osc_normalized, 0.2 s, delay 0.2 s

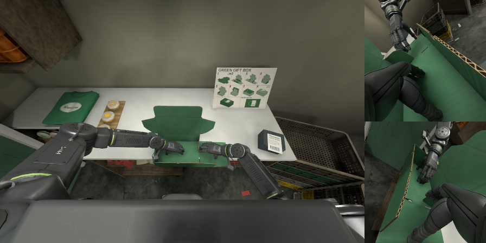R 374 -150 865, 8 16 -98, 39 90 18, 81, tips 13 -11 103, 18 89 104, 3 90 105, -11 90 102, -27 91 84. L 391 49 833, 1 -1 -100, -7 100 -1, 81, tips 14 6 103, 18 -89 104, 3 -91 105, -10 -90 102, -24 -88 86. Base. Head 0 55. Camera 122 1 1563, 57 0 -82, 0 -100 0

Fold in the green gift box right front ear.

[-0.239, -0.142, 0.007, -0.083, 0.032, 0.002, -1.00, 0.000, 0.000, 0.000, 0.000, 0.000, 0.000, 0.000, 0.000, 0.000, 0.000, 0.000, 0.000, 0.001, 0.003, 0.000, 0.000, 0.000, 0.000, 0.000, 0.000, 0.000, -1.00, -0.008, 0.003, 0.004, 0.000, 0.000, 0.000, 0.000, 0.001, 0.007, 0.000, 0.000, 0.000, 0.000, 0.000, 0.000, 0.000, 0.000, 0.000, 0.000, 0.000]
